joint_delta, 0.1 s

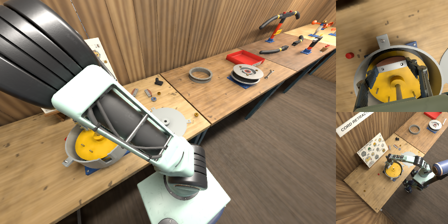R joints -51 31 -30 96 18 59 15, 475 246 960, -1 0 -100, -1 -100 0, 90. Torso joints 329. Base. Camera -15 95 1461, 54 -34 -77, -52 -85 0

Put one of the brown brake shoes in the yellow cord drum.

R502506504506503488498488 B500500500
